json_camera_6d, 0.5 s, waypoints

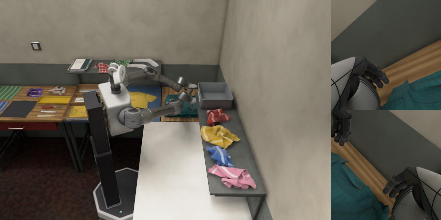R 295 -19 2328, 21 73 64, 93 -36 10, 70, tips 12 8 133, 25 94 135, 6 94 135, -12 94 131. L 296 -146 2495, 21 74 64, -94 33 -8, 69, tips 12 -8 134, 25 -94 136, 7 -94 136, -11 -94 132. Base. Camera 1485, 0 -80 -61
{"right": {"position": [0.295, -0.019, 2.328], "rotation": [-0.307, -0.576, 0.758, 0.927, -0.361, 0.101], "gripper": 0.070, "thumb": [0.012, 0.008, 0.133], "index": [0.025, 0.094, 0.135], "middle": [0.006, 0.094, 0.135], "ring": [-0.012, 0.094, 0.131]}, "left": {"position": [0.296, -0.146, 2.495], "rotation": [0.270, 0.584, -0.766, -0.939, 0.335, -0.076], "gripper": 0.069, "thumb": [0.012, -0.008, 0.134], "index": [0.025, -0.094, 0.136], "middle": [0.007, -0.094, 0.136], "ring": [-0.011, -0.094, 0.132]}, "base": [0.000, 0.000, 0.000]}

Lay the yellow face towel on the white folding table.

{"right": {"position": [0.351, -0.035, 2.316], "rotation": [-0.393, -0.557, 0.732, 0.793, -0.608, -0.037], "gripper": 0.070, "thumb": [0.012, 0.008, 0.134], "index": [0.025, 0.094, 0.135], "middle": [0.007, 0.093, 0.135], "ring": [-0.011, 0.093, 0.132]}, "left": {"position": [0.353, -0.162, 2.482], "rotation": [0.271, 0.587, -0.763, -0.831, 0.543, 0.122], "gripper": 0.069, "thumb": [0.012, -0.008, 0.133], "index": [0.024, -0.094, 0.135], "middle": [0.007, -0.094, 0.136], "ring": [-0.011, -0.094, 0.132]}, "base": [0.000, 0.000, 0.000]}
